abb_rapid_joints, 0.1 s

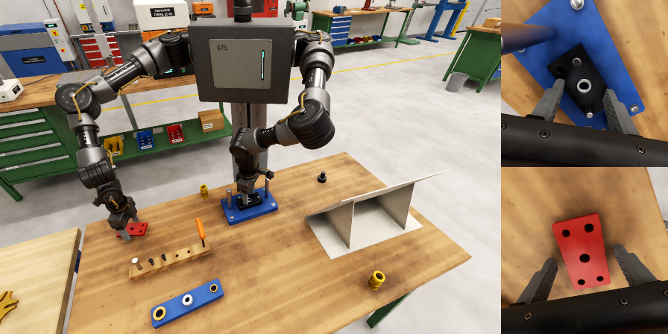R joints 74 42 -120 77 -48 -3 29, 504 -404 872, 0 0 -100, -99 -14 0, 79. L joints 78 -1 -123 107 -61 -21 -92, 341 40 917, 0 0 -100, 95 -31 0, 55. Torso joints 925. Base. Camera 987 121 1624, -76 -8 -64, -10 99 -1
T_ROB_R: MoveAbsJ [74.3,41.9,-120.2,76.9,-47.9,-2.9,28.8], vmax, fine, tool0;
T_ROB_R: g_MoveTo 79.5;
T_ROB_L: MoveAbsJ [77.6,-1.4,-123.2,106.5,-61.4,-20.8,-91.5], vmax, fine, tool0;
T_ROB_L: g_MoveTo 54.7;
Set_torso [925.2];
Set_base [0.0,0.0,0.0];

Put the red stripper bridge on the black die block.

T_ROB_R: MoveAbsJ [73.6,41.6,-120.2,76.0,-47.3,-3.0,28.4], vmax, fine, tool0;
